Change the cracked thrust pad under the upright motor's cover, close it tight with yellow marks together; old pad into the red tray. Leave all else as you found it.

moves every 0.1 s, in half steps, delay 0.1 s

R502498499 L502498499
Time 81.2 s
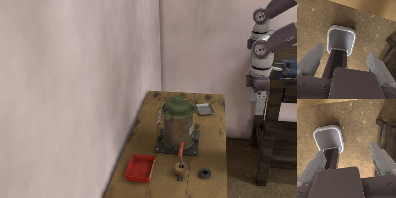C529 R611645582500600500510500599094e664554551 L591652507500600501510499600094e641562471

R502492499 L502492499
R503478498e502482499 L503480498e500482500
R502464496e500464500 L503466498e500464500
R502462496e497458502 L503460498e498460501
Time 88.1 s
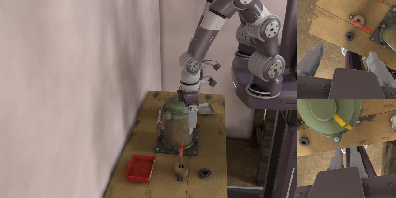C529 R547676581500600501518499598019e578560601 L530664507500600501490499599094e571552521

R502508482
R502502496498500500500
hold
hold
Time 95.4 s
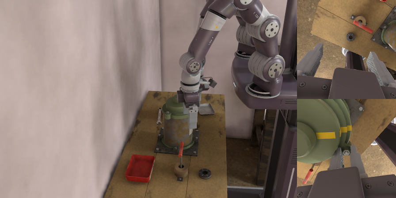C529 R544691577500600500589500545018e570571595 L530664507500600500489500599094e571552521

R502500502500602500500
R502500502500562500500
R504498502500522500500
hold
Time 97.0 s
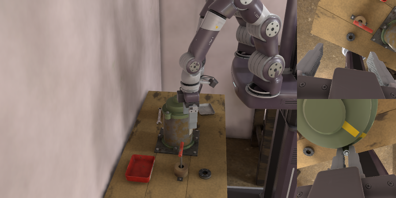C529 R544691577499600500519500598012e569571595 L530664507500600500489500599094e571552521

R504498502500392500500
R504498502500390500500
R504498502500390500500
R504498500500390500500
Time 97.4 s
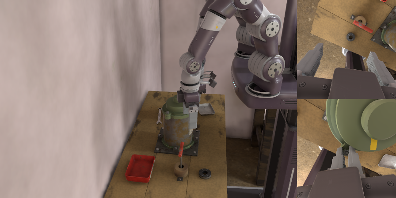C529 R544691577499600500440500580012e569571595 L530664507500600500489500599094e571552521

R504498500500392500500
R504498500500390500500
R504498500500392500500
R504498500500392500500
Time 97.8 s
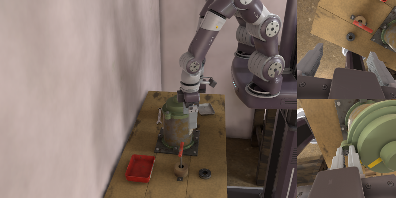C529 R544691577499600500400499509012e569571595 L530664507500600500489500599094e571552521

R504498500500392500500
R504498500500392500500
R504498500500390500500
R504498500500390500500
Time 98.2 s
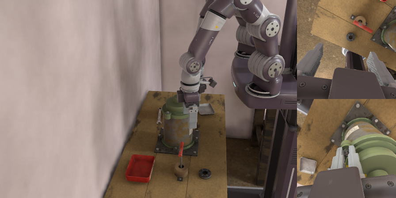C529 R544691577499600500426499433012e570571595 L530664507500600500489500599094e571552521

R504498500500390500500
R504498502500390498500
R504498502500390498500
R504498502500398500500
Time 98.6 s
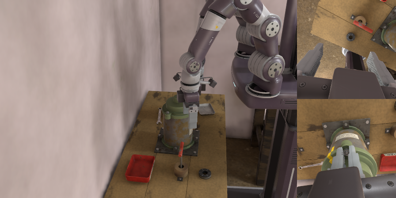C529 R544691577500600500501500400012e569571595 L530664507500600500489500599094e571552521

R504500502500438500500
hold
hold
R504500502500500500500
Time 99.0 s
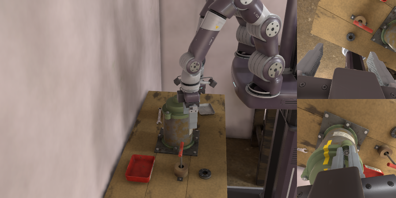C529 R544691577499600500538500408012e570571595 L530664507500600500489500599094e571552521

hold
R504500502500504500510
R504500502500524500506
R502498500500548500500
R502498502500576500500
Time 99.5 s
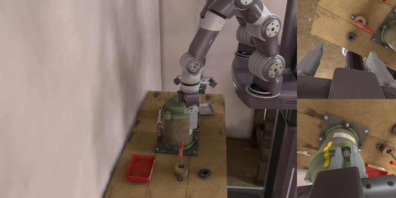C529 R544691577500600500527500404018e570571595 L530664507500600500489500599094e571552521

R500498502500600500500
R500498502500608500500
R502498502500608502500
R504498502500608502500
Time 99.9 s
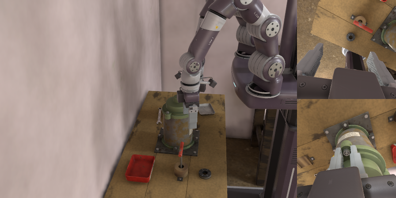C529 R544691577500600500454500411018e569571595 L530664507500600500489500599094e571552521

R504498502500610500500
R502500502500610500500
R502500502500610500500
R502498502500610500500
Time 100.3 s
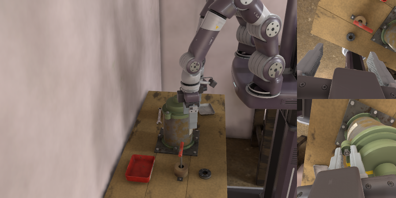C529 R544691577500600500403500475018e570571595 L530664507500600500489500599094e571552521

R502498502500608502500
R502498502500608502500
R502498502500608500500
R502498502500608500500
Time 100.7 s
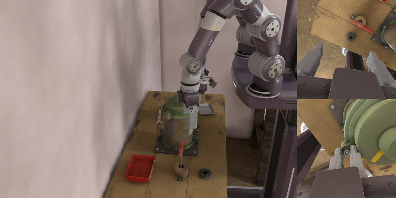C529 R544691577499600500416499555018e570571595 L530664507500600500489500599094e571552521

R502500502500610500500
R502500502500610500500
R502498502500610500500
R502498502500608502500
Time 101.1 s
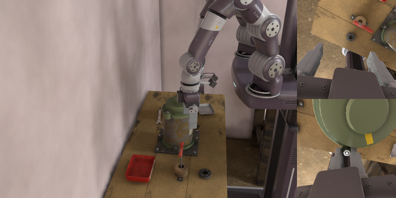C529 R544691577500600500485500599018e570571595 L530664507500600500489500599094e571552521

R502498502500608502500
R504498502498610500500
R502498502498610500500
R502498502500610502500
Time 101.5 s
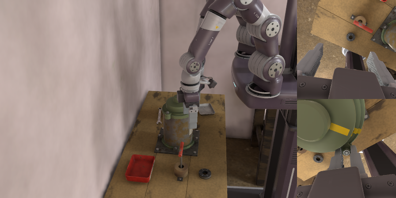C529 R544691577500600500563500577018e570571595 L530664507500600500489500599094e571552521

R502498502500610502500
R502498502500608500500
R502498502500602500500
R502498502500564500500
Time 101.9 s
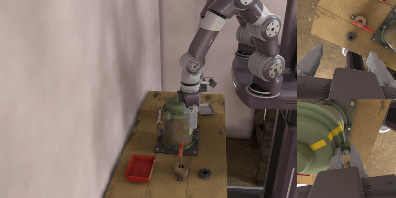C529 R544691577500600500600500506018e570571595 L530664507500600500489500599094e571552521

hold
hold
hold
R502498502500476500482
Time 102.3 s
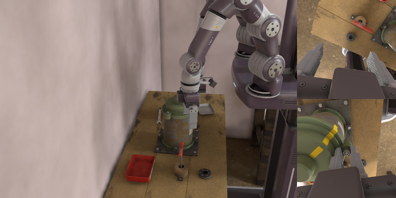C529 R544691577500600500599500487018e570571595 L530664507500600500489500599094e571552521

R502498502500450500500
R504498502500424500500
R504498502500402500500
R504498502500392500500
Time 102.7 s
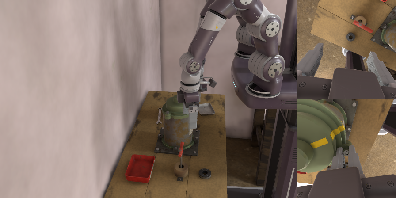C529 R544691577500600500595500532012e570571595 L530664507500600500489500599094e571552521

R504498502500390500500
R504498502500392498500
R504498502500392498500
R504498502500392500500
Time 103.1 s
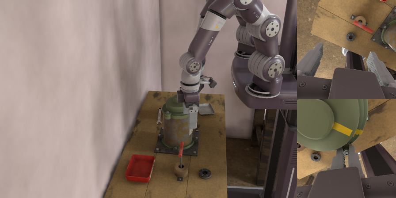C529 R544691577500600500540500592012e570571595 L530664507500600500489500599094e571552521

R504498502500390500500
R504498502500390498500
R504498502500390498500e492498495 Le500500500
R504500502500392500500
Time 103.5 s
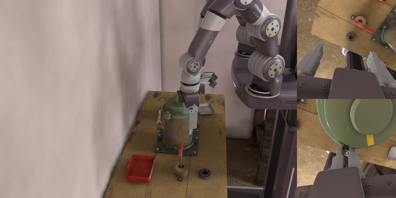C529 R544691577500600500458500591012e570571595 L530664507500600500489500599094e571552521

R504500502500392500500
R504500502500390500500
R504500502500390500500
R504500502500392500500
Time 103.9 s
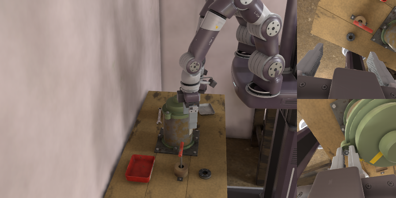C529 R544691577499600500405499530012e569570595 L530664507500600500489500599094e571552521

R504500502500392500500
R504500502500392500500
R504500502502390500500
R504500502502390500500
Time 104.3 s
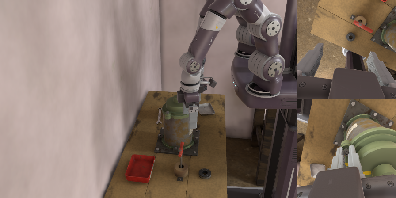C529 R544691577499600500414499449012e569570595 L530664507500600500489500599094e571552521

R504500502500390498500
R504500502500392498500
R504500502500392500500
R504500502500390500500
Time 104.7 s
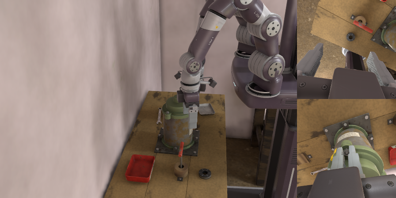C529 R544690577499600500480500402012e569570595 L530664507500600500489500599094e571552521

R504500502500398500500
R504500502500438500500
R504500502500480498500
hold
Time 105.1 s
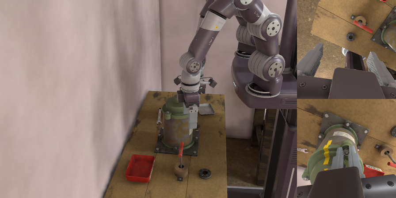C529 R544690577499600500538500408012e570570595 L530664507500600500489500599094e571552521

R504500502500500500500
hold
hold
R504500502500524500510
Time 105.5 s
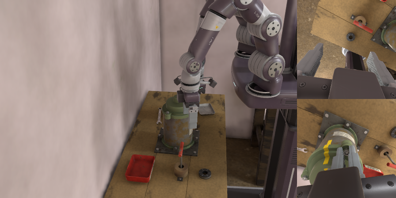C529 R544690577499600500539500408012e569570595 L530664507500600500489500599094e571552521

R504500502500552500506
R502498500500578500500
R502498500500600500500
R502498502498608500500
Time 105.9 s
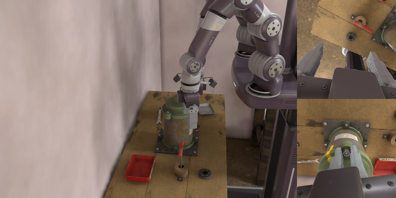C529 R544690577500600500494500400018e569570594 L530664507500600500489500599094e571552521

R502498502498608502500
R500498502500610500500
R502498502500610500500
R502500502500610500500
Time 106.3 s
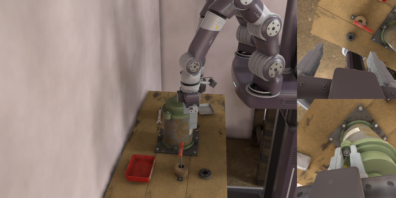C529 R544690577500600500422500437018e569570595 L530664507500600500489500599094e571552521

R502500502500610500500
R502498502500610500500
R502498502500610500500
R502498502500610500500
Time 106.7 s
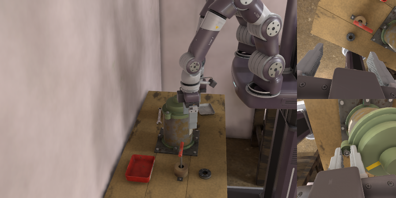C529 R544691577500600500401500516018e569571595 L530664507500600500489500599094e571552521

R502498502500610500500
R504498502500610500500
R504498502500608500500
R502498502500610502500
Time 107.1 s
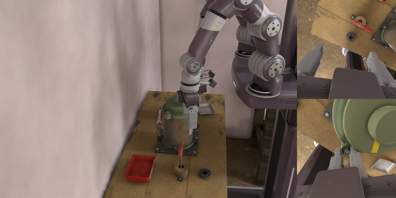C529 R544690577500600500446500584018e570571595 L530664507500600500489500599094e571552521

R502500502500608502500
R502500502500608500500
R502498502498608500500
R502498502498610500500
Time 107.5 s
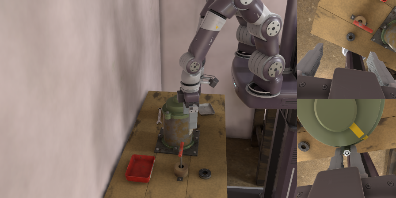C529 R544691577500600500526500596018e570571595 L530664507500600500489500599094e571552521

R502498502500610500500
R502498502500608500500
R502498502500608502500
R502500502500608502500
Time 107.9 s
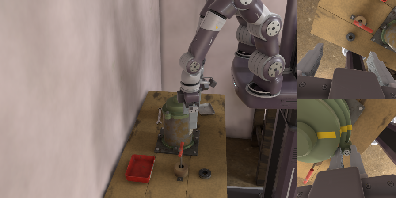C529 R544690577500600500590500544018e570571595 L530664507500600500489500599094e571552521

R502500504500602500500
R502498504498564500500
hold
R502498500500502500500
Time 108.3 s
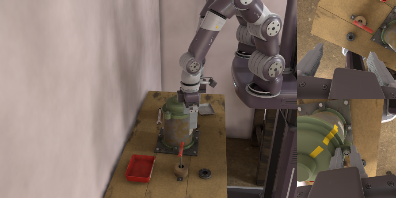C529 R544691577500600500599500487018e570571595 L530664507500600500489500599094e571552521

hold
hold
R502498502500476500482
R502498504500450500500
